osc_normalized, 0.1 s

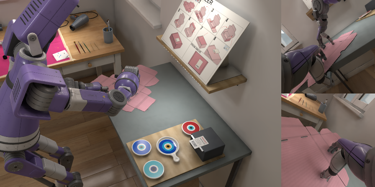R 561 124 817, 1 0 -100, 56 83 1, 78, tips 13 2 124, 21 94 125, 3 96 125, -12 94 122. L 375 152 793, 40 -2 -91, -91 4 -41, 29, tips 16 -16 107, 16 -77 108, 6 -44 74, -10 -40 66. Base. Camera 45 -1029 1891, 33 67 -66, 90 -44 0

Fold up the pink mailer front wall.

[0.000, 0.000, 0.000, 0.000, 0.000, 0.000, -0.70, 0.008, -0.009, -0.001, 0.000, 0.000, 0.000, 0.000, 0.000, 0.000, 0.000, 0.000, 0.000, 0.017, 0.002, 0.021, 0.000, 0.000, 0.000, 0.40, 0.000, 0.000, 0.000, 0.000, 0.000, 0.000, 0.000, 0.000, 0.000, 0.000, 0.000, 0.000, 0.000, 0.000, 0.000]
